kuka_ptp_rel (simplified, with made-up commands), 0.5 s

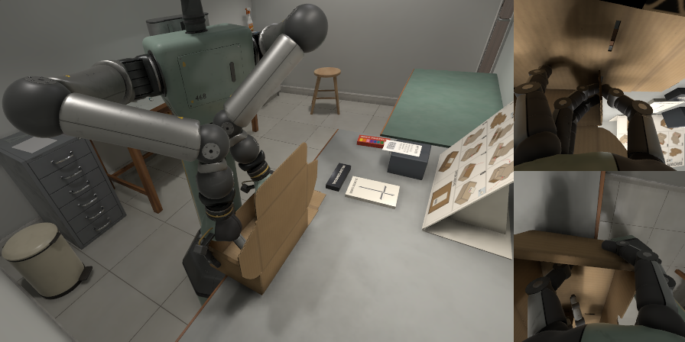R joints 105 33 -118 106 -71 5 -58, 501 -193 826, 0 -6 -100, -78 -63 4, 98, tips 0 -47 145, 23 12 144, 0 69 146, -23 52 146. L joints 111 -12 -125 108 -72 -4 144, 459 23 815, 36 30 -88, -50 86 8, 0, tips 0 9 141, 23 -76 146, 0 -6 145, -23 -3 146. Torso joints 659. Base. Camera 938 -312 1388, -72 38 -58, 52 85 -9

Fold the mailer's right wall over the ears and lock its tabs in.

R: PTP_REL {A1 0.01, A2 1.15, A3 0.90, A4 0.61, A5 -0.84, A6 0.11, A7 6.66}
R: GRIP(109.7)
R: SET_thumb({thumb_x 0.0, thumb_y -9.2, thumb_z -1.1})
R: SET_middle({middle_x 0.0, middle_y 0.9, middle_z 1.4})
R: SET_ring({ring_x 0.0, ring_y -5.7, ring_z 0.3})
